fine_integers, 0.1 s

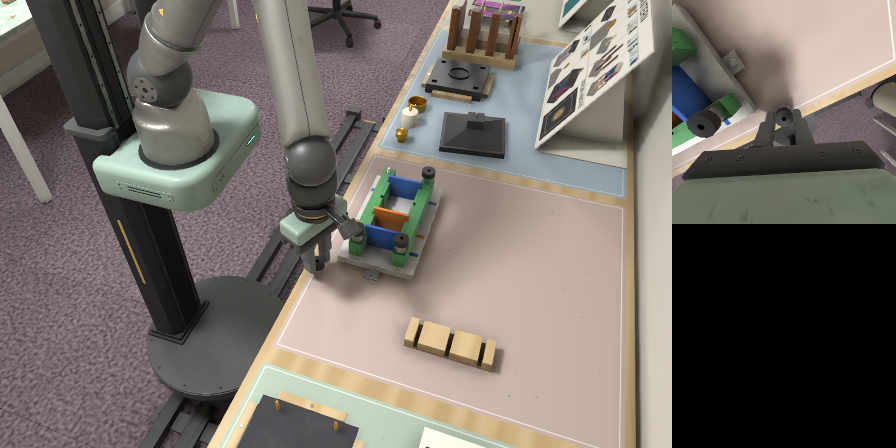R 407 -171 31, 0 0 -100, -43 -90 0, 25. Camera 661 -758 754, -25 66 -71, 94 33 -2
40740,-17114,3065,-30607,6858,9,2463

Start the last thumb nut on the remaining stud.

40745,-17119,4378,-30606,6868,-36,9
